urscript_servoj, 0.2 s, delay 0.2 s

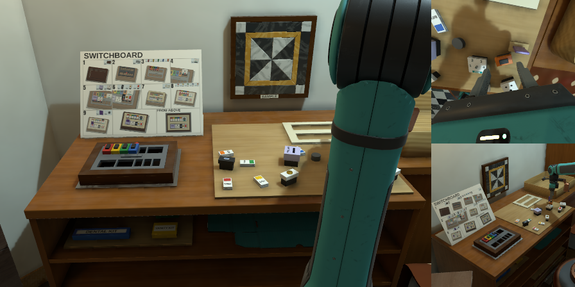R joints 18 -4 113 1 71 132, 571 -162 877, 0 1 -100, 50 -87 -1, 57. Camera -379 145 1318, 88 11 -46, 12 -99 -1
servoj([0.3132, -0.0772, 1.9769, 0.0126, 1.2406, 2.3056])
rq_move(123)

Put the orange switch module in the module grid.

servoj([0.3173, -0.0721, 1.9779, 0.0058, 1.2346, 2.3068])
